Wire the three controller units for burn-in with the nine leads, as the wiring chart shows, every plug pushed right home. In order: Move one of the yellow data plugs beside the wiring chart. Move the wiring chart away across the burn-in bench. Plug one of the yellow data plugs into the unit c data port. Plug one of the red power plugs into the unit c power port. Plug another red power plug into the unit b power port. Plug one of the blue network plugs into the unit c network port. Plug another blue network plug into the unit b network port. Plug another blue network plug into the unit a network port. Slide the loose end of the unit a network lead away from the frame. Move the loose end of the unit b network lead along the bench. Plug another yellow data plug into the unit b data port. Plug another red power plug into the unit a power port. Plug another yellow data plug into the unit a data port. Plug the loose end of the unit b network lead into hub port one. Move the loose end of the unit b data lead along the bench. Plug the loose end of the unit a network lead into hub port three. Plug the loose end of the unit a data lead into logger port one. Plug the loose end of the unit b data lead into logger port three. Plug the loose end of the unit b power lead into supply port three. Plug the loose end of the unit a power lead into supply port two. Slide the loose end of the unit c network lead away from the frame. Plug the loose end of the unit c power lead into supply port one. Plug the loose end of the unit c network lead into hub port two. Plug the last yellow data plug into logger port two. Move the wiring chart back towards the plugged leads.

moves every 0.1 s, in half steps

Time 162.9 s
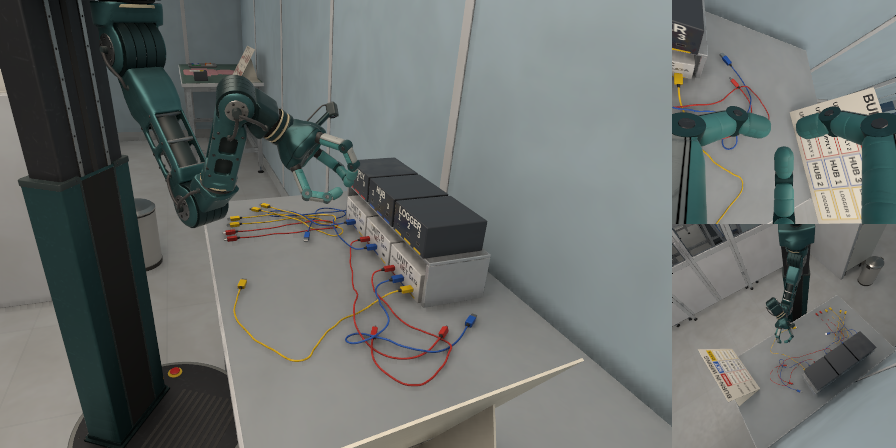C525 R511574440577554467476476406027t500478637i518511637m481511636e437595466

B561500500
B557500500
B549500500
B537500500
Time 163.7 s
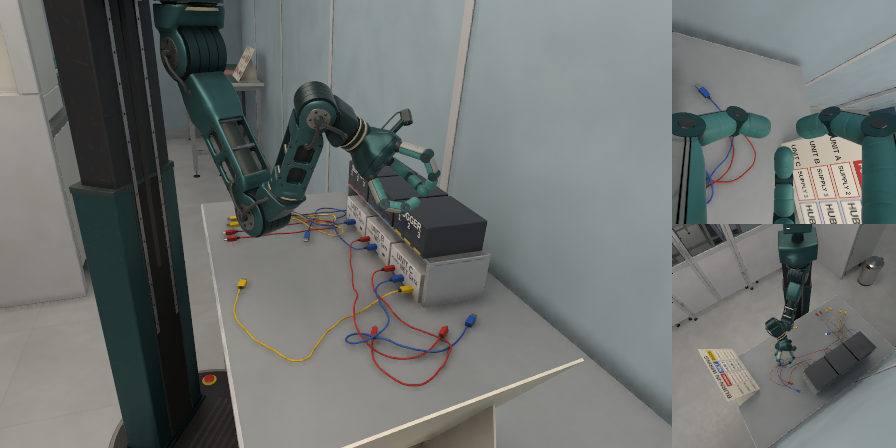C525 R541574434577554468477476406027t500478637i518511637m481511636e466595459

B499500531
R507504502 B500500543
B500500553
R503500503 B500500562
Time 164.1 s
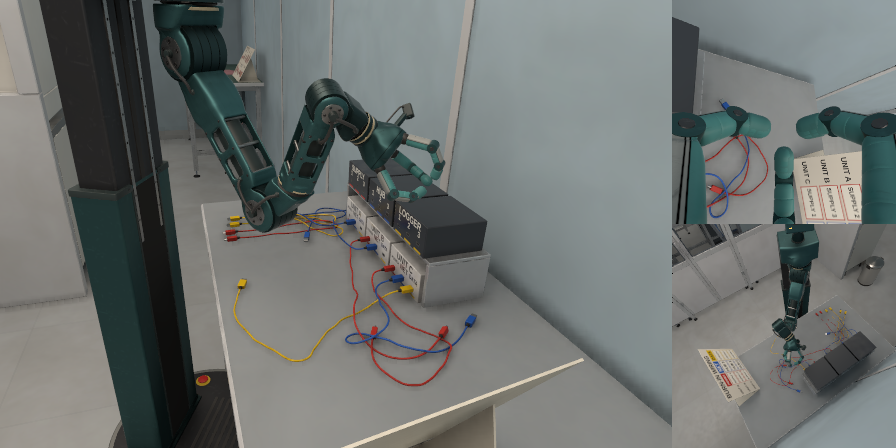C525 R547574450581554477488476404027t500478637i518511637m481511636e469595466

B500500569
B500500575
R500500502 B500500579
B500500581
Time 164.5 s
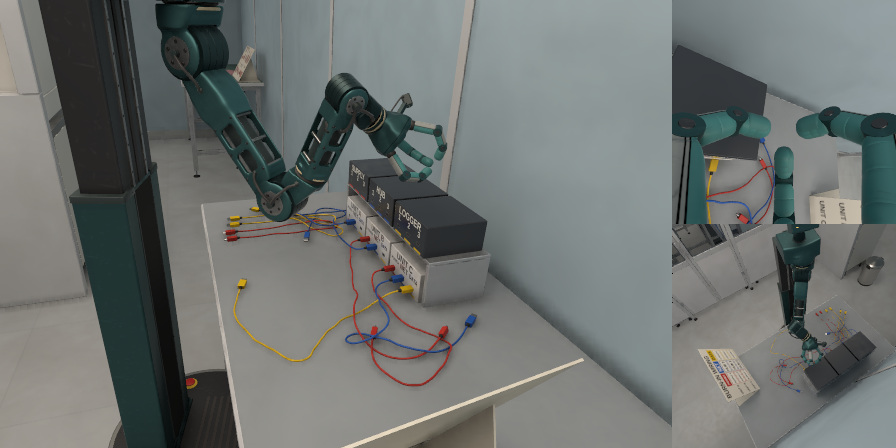C525 R553574480584554494508476403027t500478637i518511637m481511636e474595480

B500500582
B500500581
B500500578
B500500572
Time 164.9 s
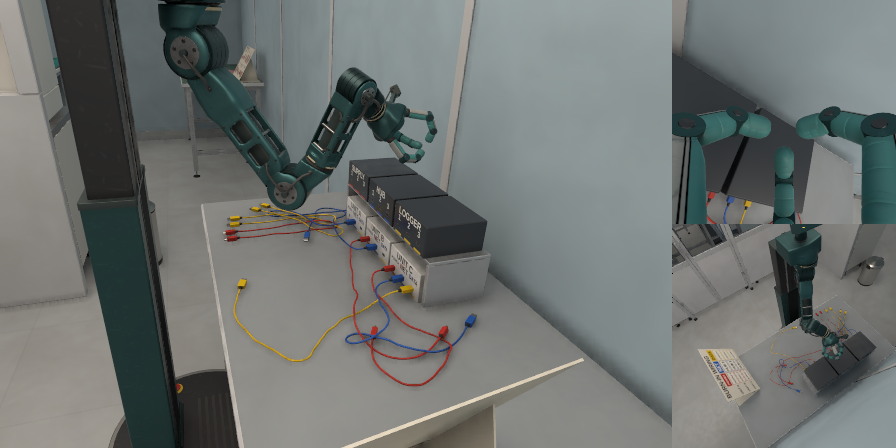C525 R553574514583554514531476408027t500478637i518511637m481511636e477595495

B500500566
B500500558
R501500498 B500500548
B500500538
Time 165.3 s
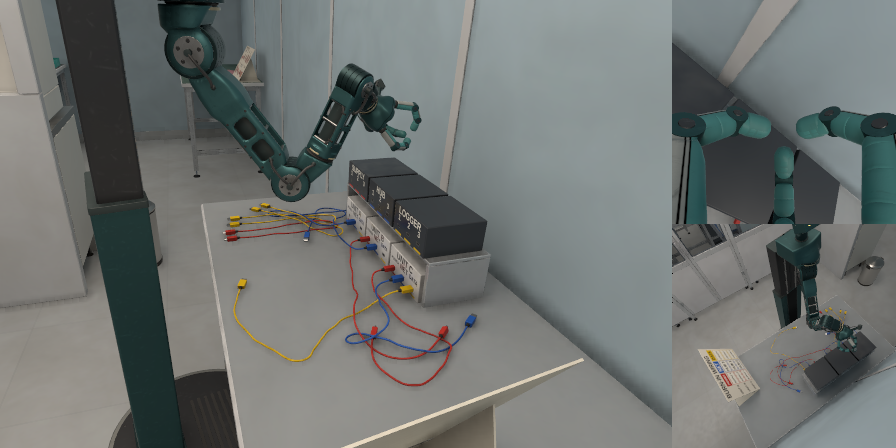C525 R548574539579554528546476414027t500478637i518511637m481511636e476595507

R499498497 B500500526
B500500514
R502500496
hold
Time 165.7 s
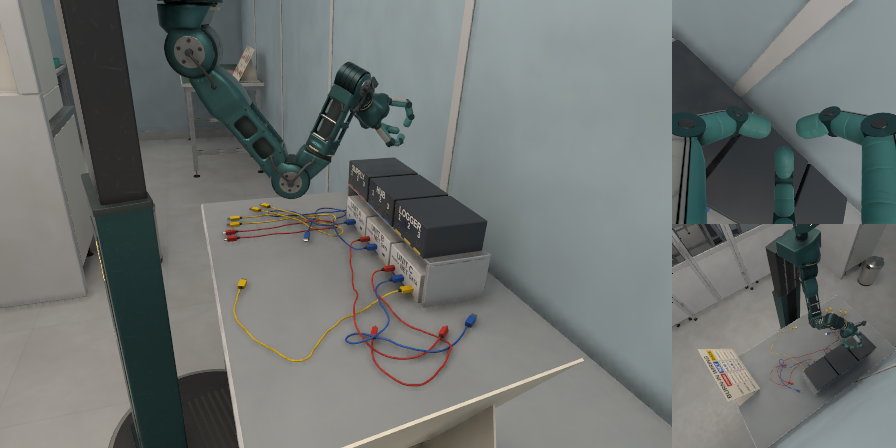C525 R546574546578554532550476417027t500478637i518511637m481511636e475595510

R501500498
hold
hold
R490508549501512521500
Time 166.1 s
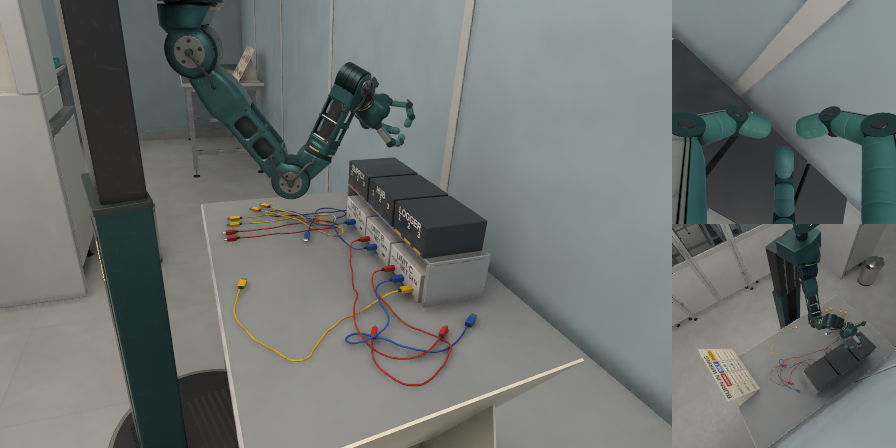C525 R546574546577555531550477416027t500478637i518511637m481511636e475595510

R479518597502524539500
R475520627501528550500
R475518627500528552500
R476514625500526552500
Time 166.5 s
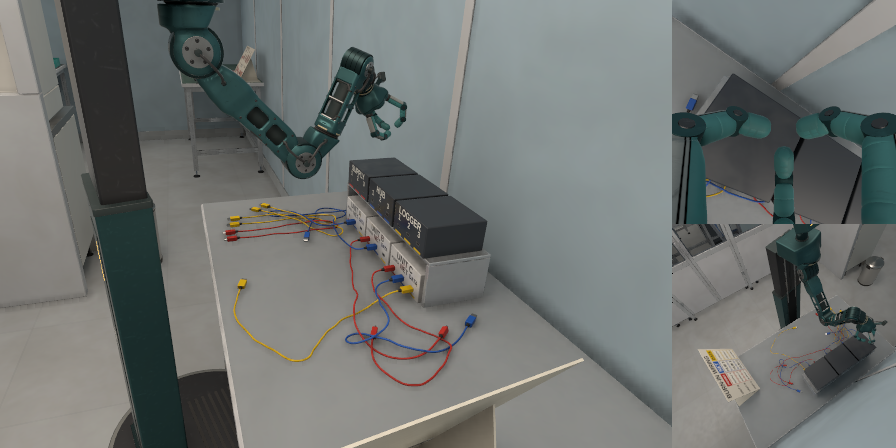C525 R540579571558580517537493408027t500478637i518511637m481511636e480588528

R476512620503526551500
R478508620502522553500
R481510623502520553500
R482514626500516552500
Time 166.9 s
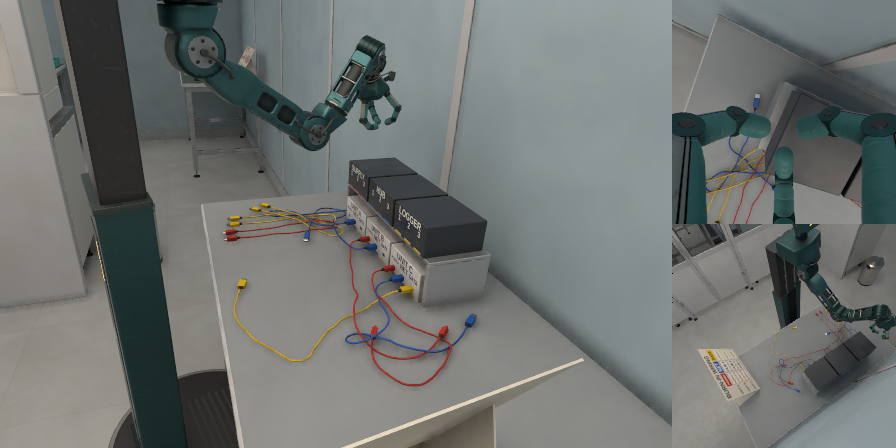C525 R535582596526596510522504403027t500478637i518511637m481511636e484575545

R482520621499512549500
R485534598495504540500
R488550575491496531500
R488570553490490520500
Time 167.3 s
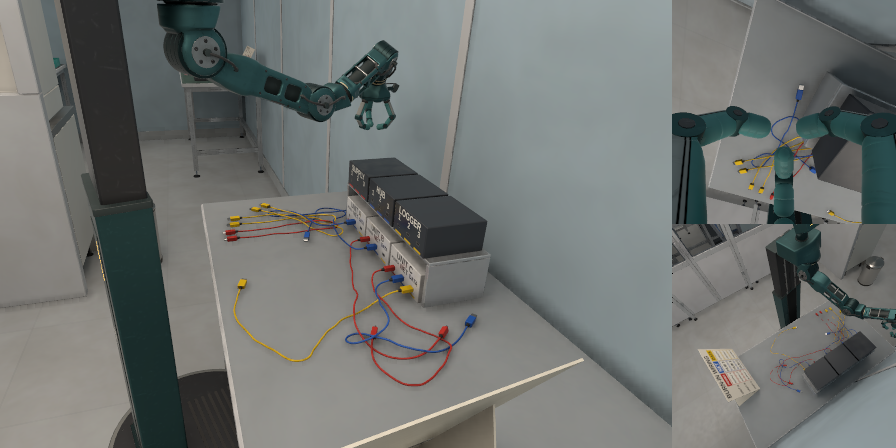C525 R530590615498600502519503402027t500478637i518511637m481511636e487559556

R489594521487482504500
R489616490483476493500
R489624469481474484500
R492620460482476479500
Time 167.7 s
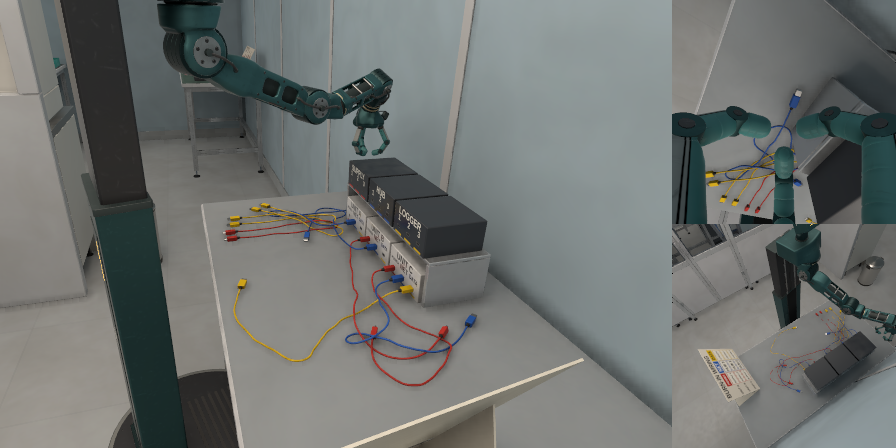C525 R528614613505599490535489407027t500478637i518511637m481511636e484561559

R491618452482478477500
R492616451485478477500
R490616450485478477500
R492598455486482479500
